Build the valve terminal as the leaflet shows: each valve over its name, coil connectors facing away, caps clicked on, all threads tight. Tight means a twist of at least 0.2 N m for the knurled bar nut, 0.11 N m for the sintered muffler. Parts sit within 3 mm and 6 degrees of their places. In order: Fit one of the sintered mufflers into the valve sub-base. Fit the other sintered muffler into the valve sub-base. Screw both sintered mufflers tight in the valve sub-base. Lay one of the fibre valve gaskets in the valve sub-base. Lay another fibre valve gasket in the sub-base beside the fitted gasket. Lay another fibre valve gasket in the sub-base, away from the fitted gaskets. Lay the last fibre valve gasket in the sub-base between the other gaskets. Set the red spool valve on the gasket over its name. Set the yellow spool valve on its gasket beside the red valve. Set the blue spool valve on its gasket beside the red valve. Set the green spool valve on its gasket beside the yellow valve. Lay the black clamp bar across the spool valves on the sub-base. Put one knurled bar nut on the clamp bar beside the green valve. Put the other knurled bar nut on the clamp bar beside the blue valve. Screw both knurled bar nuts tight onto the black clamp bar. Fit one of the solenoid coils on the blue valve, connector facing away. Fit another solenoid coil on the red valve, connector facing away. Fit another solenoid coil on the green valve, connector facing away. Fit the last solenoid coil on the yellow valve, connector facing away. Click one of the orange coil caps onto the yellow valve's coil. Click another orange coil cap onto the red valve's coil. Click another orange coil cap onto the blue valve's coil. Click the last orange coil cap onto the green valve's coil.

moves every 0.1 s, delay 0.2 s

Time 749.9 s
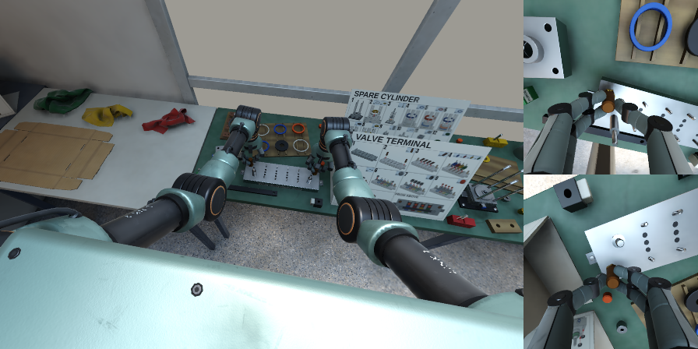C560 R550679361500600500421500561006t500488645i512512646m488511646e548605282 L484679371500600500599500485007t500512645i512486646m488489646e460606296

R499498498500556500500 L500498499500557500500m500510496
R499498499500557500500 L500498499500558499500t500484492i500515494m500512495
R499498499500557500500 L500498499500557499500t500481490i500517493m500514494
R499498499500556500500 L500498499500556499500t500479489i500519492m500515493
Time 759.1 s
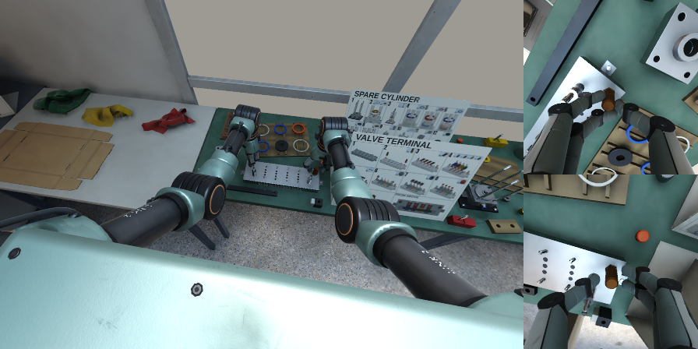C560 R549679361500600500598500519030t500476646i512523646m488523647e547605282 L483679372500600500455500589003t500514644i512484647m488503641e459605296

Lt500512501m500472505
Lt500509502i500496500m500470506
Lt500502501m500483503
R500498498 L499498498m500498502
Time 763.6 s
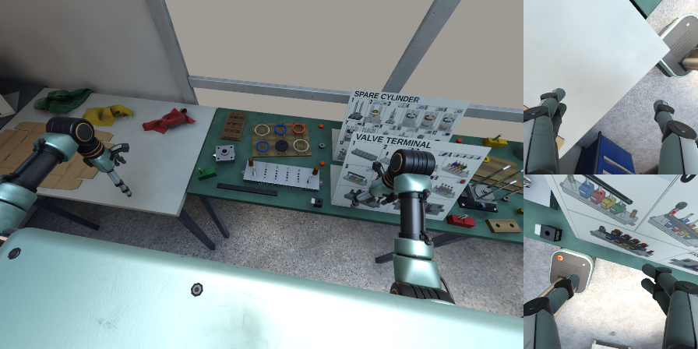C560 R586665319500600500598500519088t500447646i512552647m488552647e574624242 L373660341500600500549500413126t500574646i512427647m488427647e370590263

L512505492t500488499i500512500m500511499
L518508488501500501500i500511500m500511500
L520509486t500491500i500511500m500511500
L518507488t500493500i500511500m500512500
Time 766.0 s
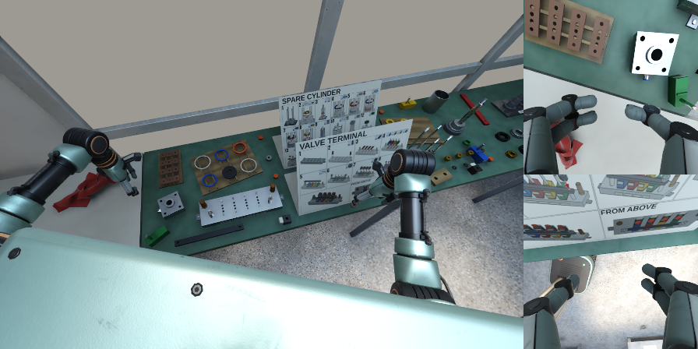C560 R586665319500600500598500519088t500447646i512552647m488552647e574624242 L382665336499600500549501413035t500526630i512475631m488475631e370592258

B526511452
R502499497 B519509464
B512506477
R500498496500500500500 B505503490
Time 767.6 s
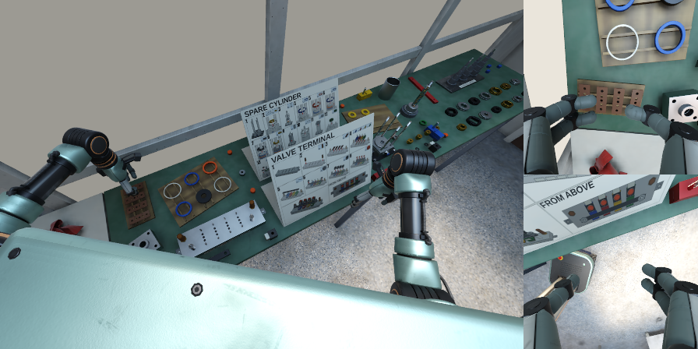C560 R586665319500600500598500519088t500447646i512552647m488552647e574624243 L380666337499600501549501413035t500526630i512475631m488475630e371593259

L465540511500502500500
L469535509
L477526506501501501500
L487514502
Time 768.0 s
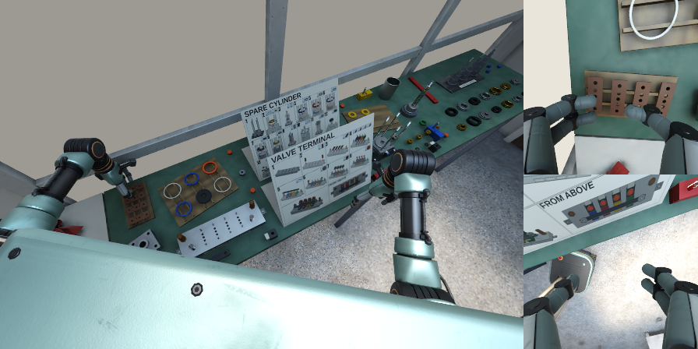C560 R586665319500600500598500519088t500447646i512552647m488552647e574624242 L366682341501600500547500412035t500526630i512475631m488475630e380602265

hold
hold
hold
hold
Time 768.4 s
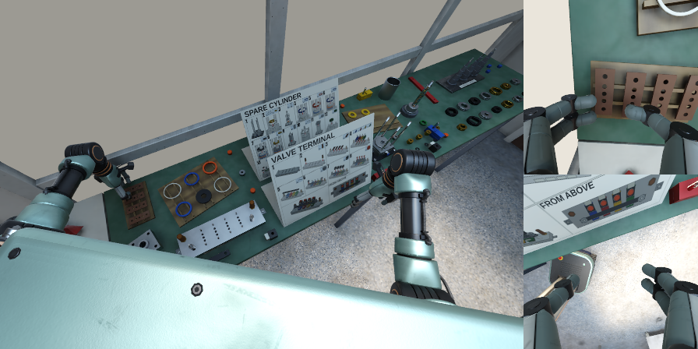C560 R586665319500600500598500519088t500447646i512552647m488552647e574624242 L363686342500600501547501412035t500526630i512475631m488475630e382603268

hold
hold
L501498500
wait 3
L505502495498501499500
L510506492496501498500
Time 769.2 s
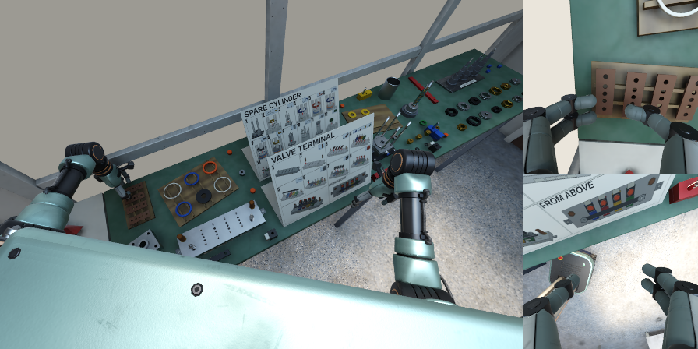C560 R586665319500600500598500519088t500447646i512552647m488552647e574624242 L363686342499600501547501412035t500526630i512475631m488475630e382603268

L510509493496501498500
L507510495497501498500
L503507497
L501503499
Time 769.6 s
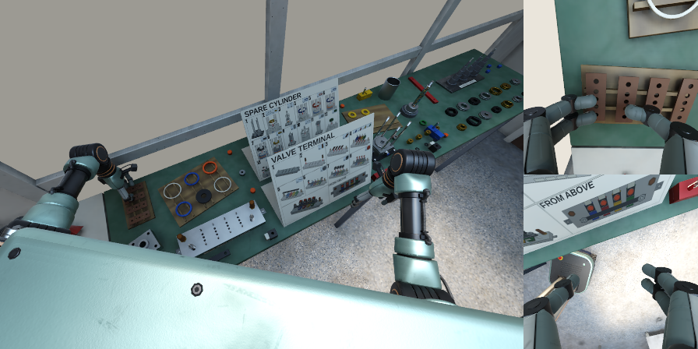C560 R586665319500600500598500519088t500447646i512552647m488552647e574624242 L366689340502600496546495411035t500526630i512475631m488475630e385605270

L500501500
L499499502
L499499502
L499498502
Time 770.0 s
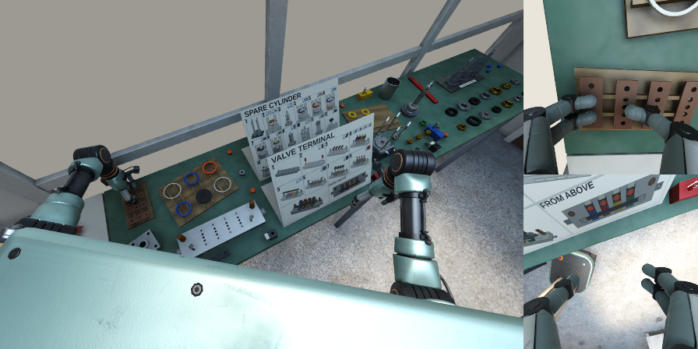C560 R586665319500600500598500519088t500447646i512552647m488552647e574624242 L366691340503600495545494411035t500526630i512475631m488475630e386605271

L500496501
L499494501
L494495506503500502500
L490498512506500503500
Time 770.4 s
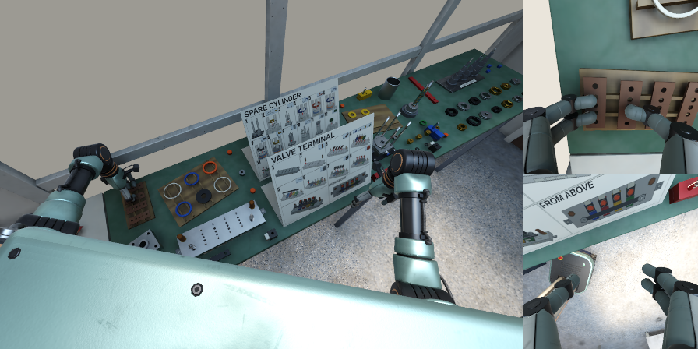C560 R586665319500600500598500519088t500447646i512552647m488552647e574624242 L366690341503600495545494411035t500526630i512475631m488475630e386605272

L491501511505500503500
L495502507
L499503504
L500504500t500496500i500504500m500504500
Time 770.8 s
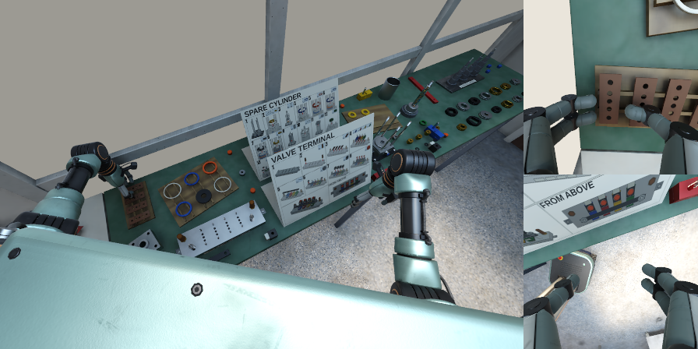C560 R586665319500600500598500519088t500447646i512552647m488552647e574624242 L362690346499600501545501411035t500526630i512475631m488475630e387604275

L501503498t500495500i500505500m500505500
L501502498i500505500m500505500
Li500505500m500505500
L500502499t500499501i500505500m500505500
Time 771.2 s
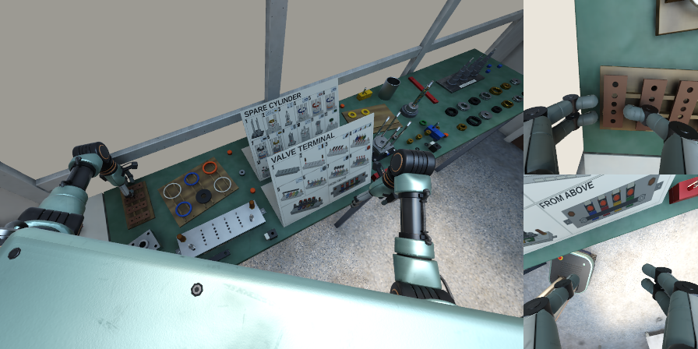C560 R585665319500600500598500519088t500447646i512552647m488552647e574624242 L362692346499600501545501411027t500523629i512478631m488478630e388605276

Lt500499501i500505500m500505500
Lt500503501i500501500m500502500
Lt500499499
Lt500497498i500501499m500501499
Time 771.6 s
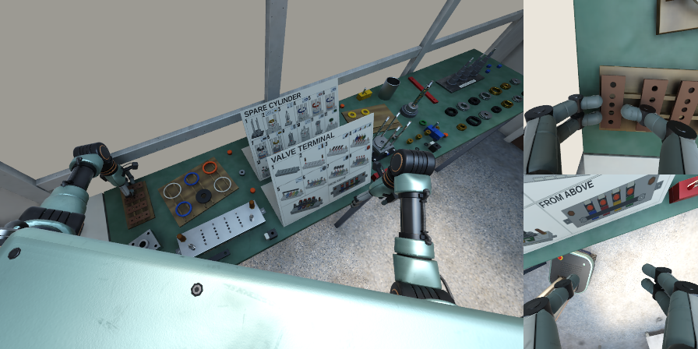C560 R586665319500600500598500519088t500447646i512552647m488552647e574624242 L362692346499600501545501411022t500522630i512482631m488483631e388605276

L501499498
L503490498t500496499i500503499m500502499
L506480496500501500500
L518476488500505500500
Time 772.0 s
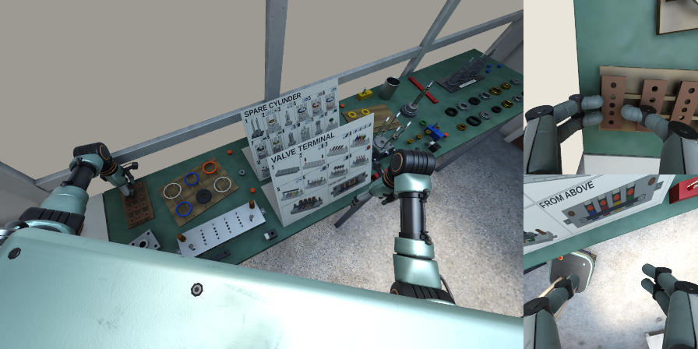C560 R586665319500600500598500519088t500447646i512552647m488552647e574624242 L362691346499600501546501411022t500522629i512483630m488483630e387605275

L531477480500508500500
L542476474500510499500
L547475472500512499500
L552477470499516499500
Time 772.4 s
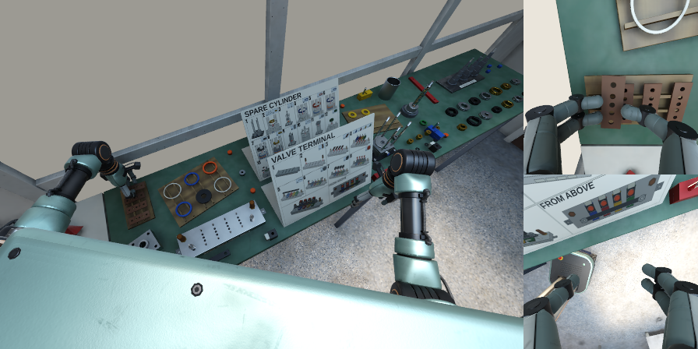C560 R586665319500600500598500519088t500447646i512552647m488552647e574624242 L374681339499600501536501407022t500521629i512483631m488482630e380603262

L553482469499521499500
L554487468499527499500
L555493467500534500500
L555497468500537500500
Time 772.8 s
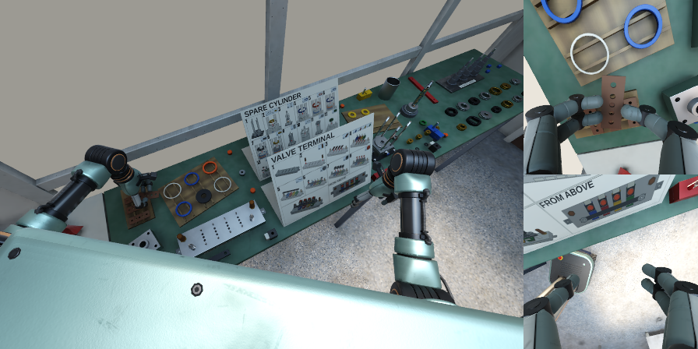C560 R586665319500600500598500519088t500447646i512552647m488552647e574624242 L396674326500600501506501400022t500521629i512483631m488482630e376601250

L556498468499539499500
L554499469499539499500
L555500468500540500500
L552504468500538500500
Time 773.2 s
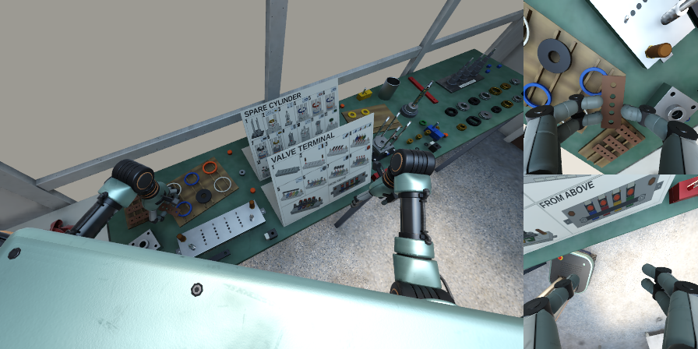C560 R586665319500600500598500519088t500447646i512552647m488552647e574624243 L420673313500600500451501413022t500521629i512483631m488482630e390613239

L549509468500536500500
L540517471500529500500
L524525478499518500500
L509524487499509500500
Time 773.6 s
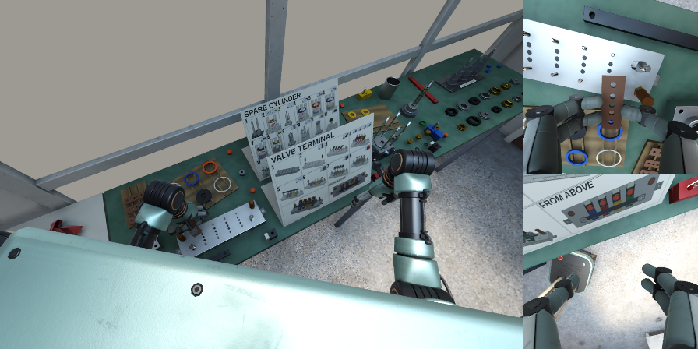C560 R585665320500600500598500519088t500447646i512552647m488552647e573624243 L440677300500600501414501448022t500521629i512483631m488482630e421623222

L501513495
L499503498
hold
hold
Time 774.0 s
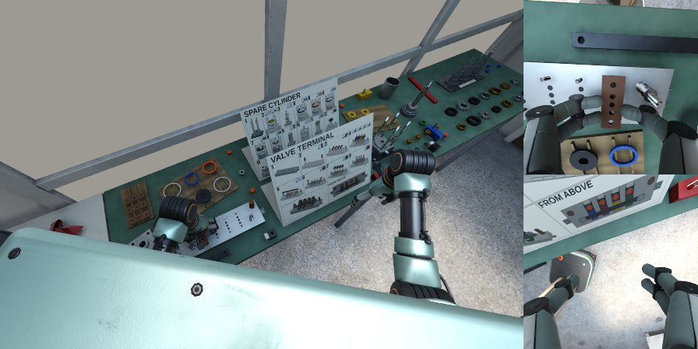C560 R586665320500600500598500519088t500447646i512552647m488552647e574624243 L442684297500600500411500455022t500521629i512483631m488482630e426623219

L501501500501500499500
L501502500501499499500
L500502500
L500502500
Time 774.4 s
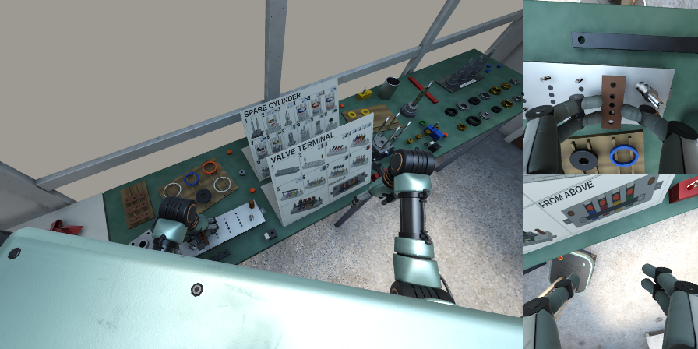C560 R585665320500600500598500519088t500447646i512552647m488552647e573624243 L442684297501600501411501455022t500521629i512483631m488482630e426623219

L500504500
L500506499
L500507499
L500507499
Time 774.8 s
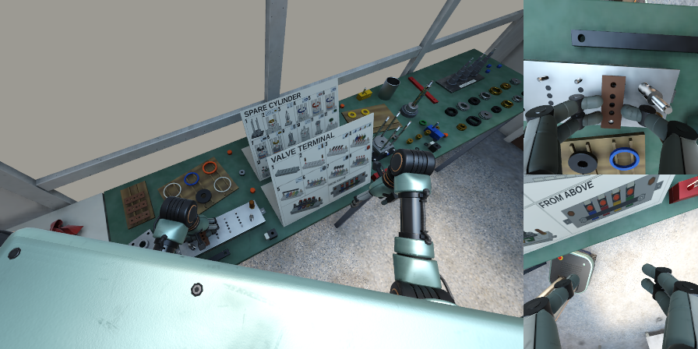C560 R585665320500600500598500519088t500447646i512552647m488552647e573624243 L443686297501600500411501454022t500521629i512483631m488483630e426623219

L499504499
hold
Lt500496498i500502500m500502500
hold
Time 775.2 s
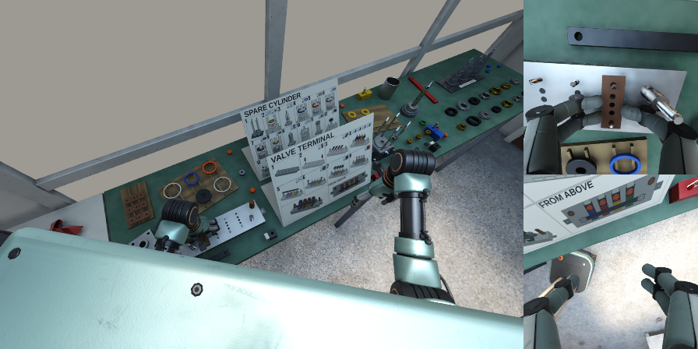C560 R585665320500600500598500519088t500447646i512552647m488552647e573624243 L442688297501600501411501454022t500521629i512483631m488483630e426623219

L500499499
hold
Lt500498499i500502499m500502499
Lt500501500i500500499m500500499
